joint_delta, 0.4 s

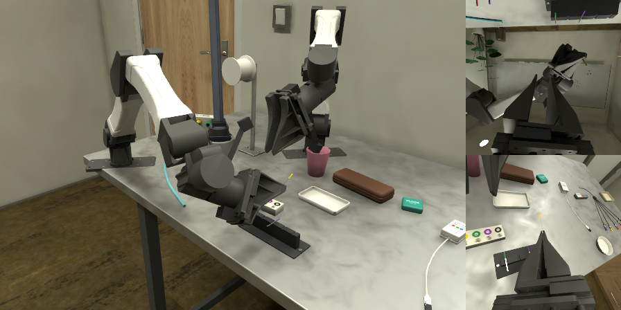R joints 25 46 72 27 34 94, 469 79 116, -8 89 -46, 78 34 52, 0. L joints 22 -13 129 6 54 -29, 380 82 160, 42 -80 -43, 91 40 15, 22. Camera 1060 -93 453, -91 12 -40, 13 99 0

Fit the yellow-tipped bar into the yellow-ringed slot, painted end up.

R494449586459387582500 L429475531412392423500
